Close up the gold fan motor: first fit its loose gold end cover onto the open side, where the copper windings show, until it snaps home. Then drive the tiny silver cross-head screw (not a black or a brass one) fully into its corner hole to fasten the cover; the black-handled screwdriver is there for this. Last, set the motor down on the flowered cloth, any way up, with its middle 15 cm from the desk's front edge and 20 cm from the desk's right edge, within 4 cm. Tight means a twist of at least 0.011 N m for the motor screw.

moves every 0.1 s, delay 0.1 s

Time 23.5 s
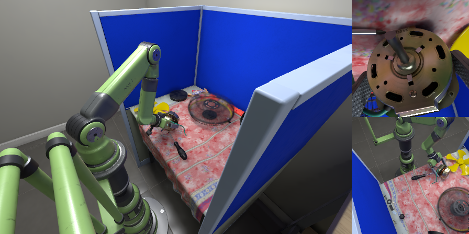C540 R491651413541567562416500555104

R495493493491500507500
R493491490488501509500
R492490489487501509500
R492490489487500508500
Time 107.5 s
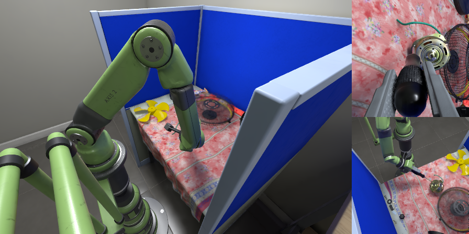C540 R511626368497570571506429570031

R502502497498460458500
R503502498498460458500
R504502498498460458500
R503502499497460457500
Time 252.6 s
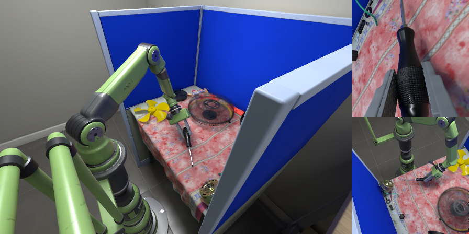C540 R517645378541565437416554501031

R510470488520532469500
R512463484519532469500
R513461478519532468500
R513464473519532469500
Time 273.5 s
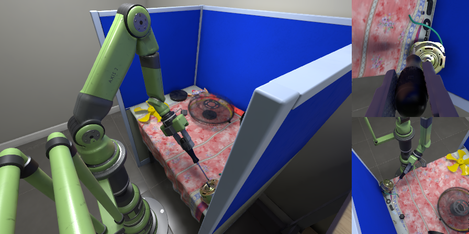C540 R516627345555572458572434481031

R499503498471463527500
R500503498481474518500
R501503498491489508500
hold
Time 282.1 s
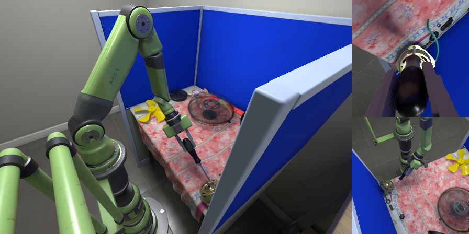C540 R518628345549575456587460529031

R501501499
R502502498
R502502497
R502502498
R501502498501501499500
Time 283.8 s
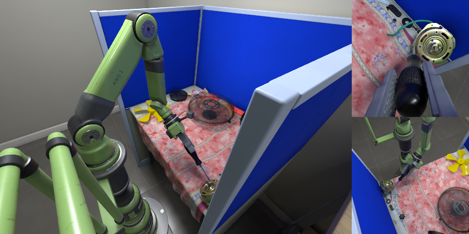C540 R521627343560565453487450414031

R499499496530540471500
R499500496530540470500
R498501496530540470500
R498501497530540470500
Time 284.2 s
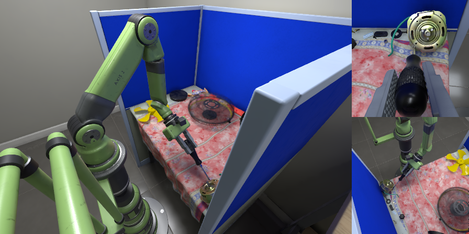C540 R520627342559561447432501426031

R497501497530541470500
R497502498530540471500
R497502498530540470500
R497503499530540470500
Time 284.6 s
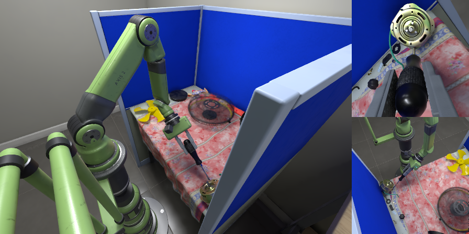C540 R519627341553562442417552481031

R498503499530540470500
R498503500530540470500
R498503500530540470500
R499503501530540470500
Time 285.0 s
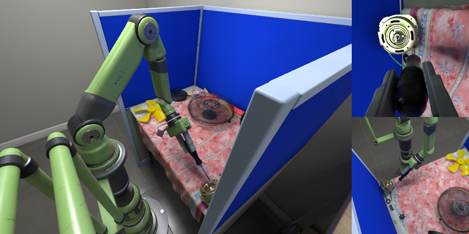C540 R518628341547566441451575545031

R499503501530540470500
R500503502530540470500
R500503502530540470500
R501502502530540470500
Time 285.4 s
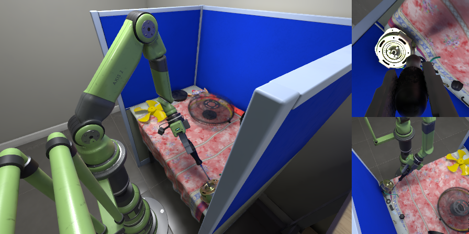C540 R517629342544571445515554583031

R502502502530540470500
R502502502530540471500
R503501502527537473500
R502501501518525482500
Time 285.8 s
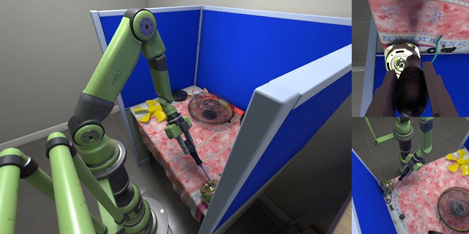C540 R518629343545575452570503571031

R501501500508511492500
hold
hold
hold
R498498501500500500500
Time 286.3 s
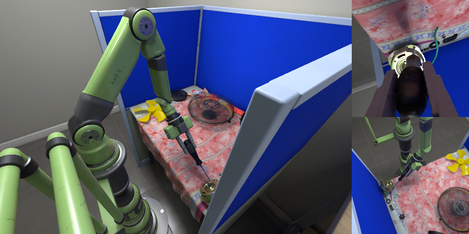C540 R518630343547575453580487559031

R496495503498498502500
R496494504489486511500
R497495504478472522500
R497496501472464529500
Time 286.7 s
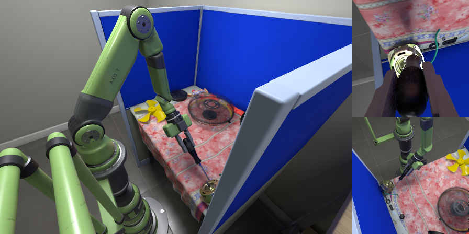C540 R517628344545575452573500568031

R497497499471461530500
R498497498471461530500
R499497498470460530500
R500497498470460530500
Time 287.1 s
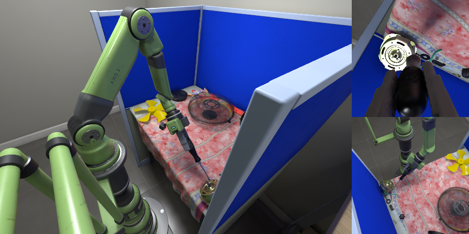C540 R516627344543572445521551583031

R501497498470460530500
R501497498470460531500
R502497499470460531500
R502498499470460531500
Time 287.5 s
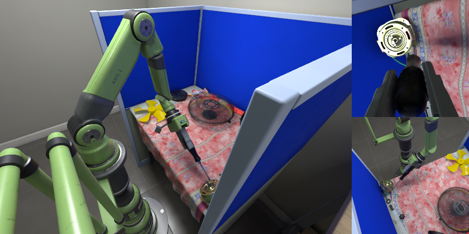C540 R516626343545567441457575550031

R502498499471461530500
R503498500471461530500
R503498501471460530500
R503498502470460530500
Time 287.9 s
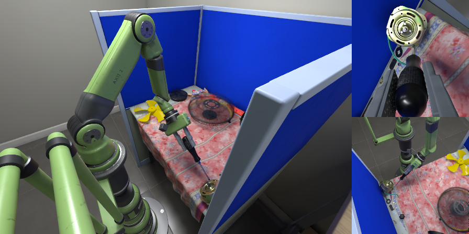C540 R517625343551562441418556488031

R503499502470460530500
R503499502470460530500
R502500502471461530500
R502500502471461530500
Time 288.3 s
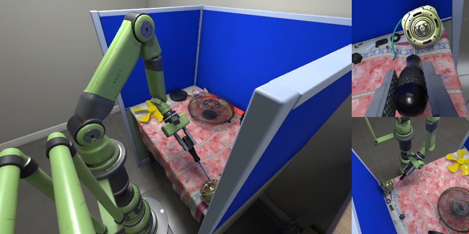C540 R518625344557561445428506431031

R502501503470461531500
R501501503470460531500
R500502503470460531500
R499502502471460530500
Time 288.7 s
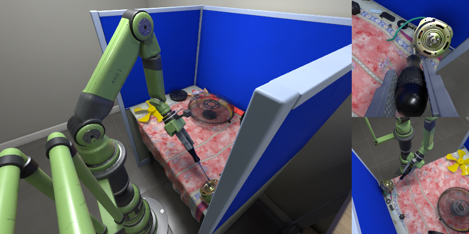C540 R519625345559564451481453414031

R499502502471461530500
R499502502471461530500
R499503502471461530500
R499503501471460530500
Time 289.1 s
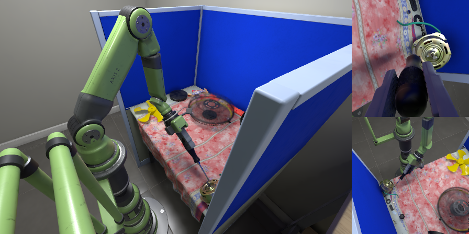C540 R518626346556570456545429446031

R498503500470460530500
R498503499470460530500
R498503498472463528500
R500503498482475519500
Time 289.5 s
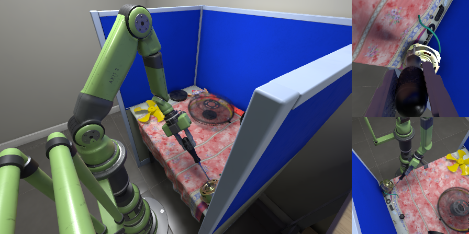C540 R518627346551574456584447508031

R501503498492489509500
R501501499498498502500
hold
hold
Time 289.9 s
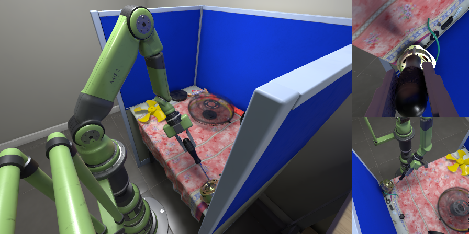C540 R518628345549575455587460527031

R500500500
hold
R501500499
R502501498
R503502498500499500500
R503502498
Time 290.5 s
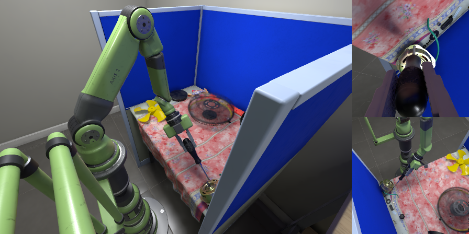C540 R518628345549575455587459527031

R502502499501501499500
R502502499502503498500
R502502499508511492500
R503501498516522484500
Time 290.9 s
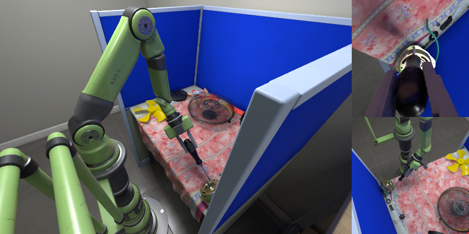C540 R519629344550574455587458526031

R502500498523532476500
R502499498527537472500
R502498499529539471500
R502498498530540470500
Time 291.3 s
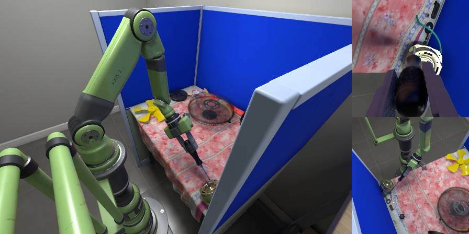C540 R520629344554572457573434481031

R502498498530540470500
R501498497530540470500
R501497497530540471500
R500498496530541470500
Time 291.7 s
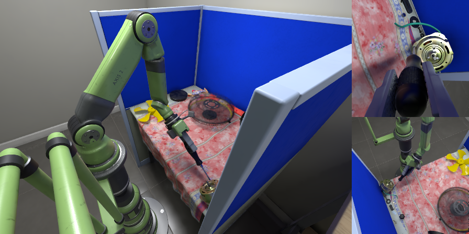C540 R521628343559567455519434428031

R499498496530540470500
R498499496530540470500
R498499497530540470500
R498500497529540470500
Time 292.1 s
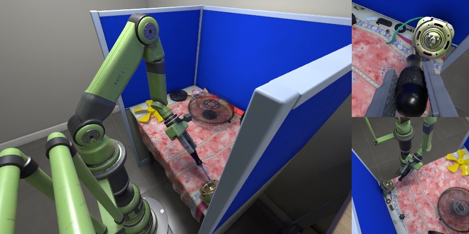C540 R521627342560562449455474415031

R498500497530540470500
R497501497530540470500
R497501498530540470500
R496502499529540470500
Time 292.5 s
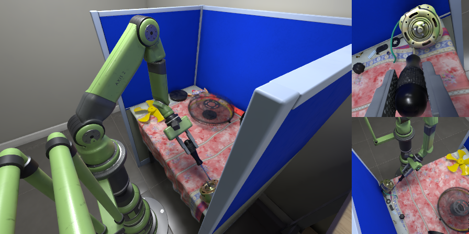C540 R520627341555561443418530452031

R497502499530540470500
R497503500530540471500
R497503500530540471500
R497503501530540471500
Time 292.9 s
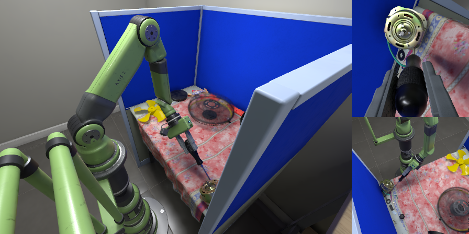C540 R519628341549563440429569515031

R497503501530540470500
R498503501530540470500
R499503502530540470500
R499503502530540470500
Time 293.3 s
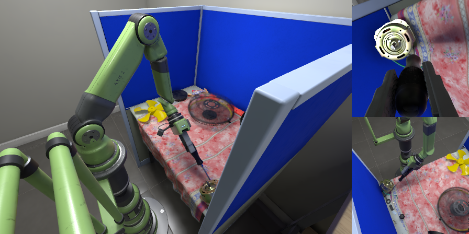C540 R518629341544568442483570570031

R500503503530541470500
R501502503530540471500
R502501503530540471500
R502501503530540470500
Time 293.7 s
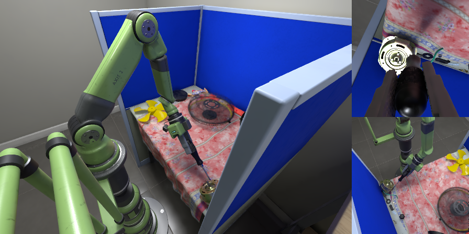C540 R518629342543573448547531583031

R501501502523532476500
R501501501513518487500
R500500500504506496500
hold
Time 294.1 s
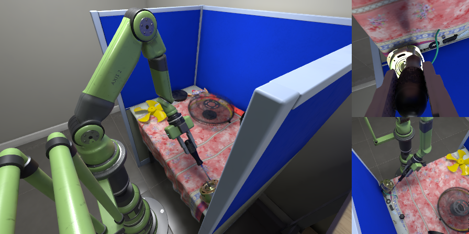C540 R519630343546575453580487558031

hold
R497497502
R496495504499499502500
R498494506491490511500
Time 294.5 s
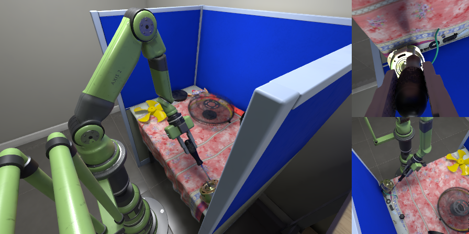C540 R519629344546575453581487557031

R502495506481480520500
R502496504475470527500
R499497501473464530500
R498497498473461531500
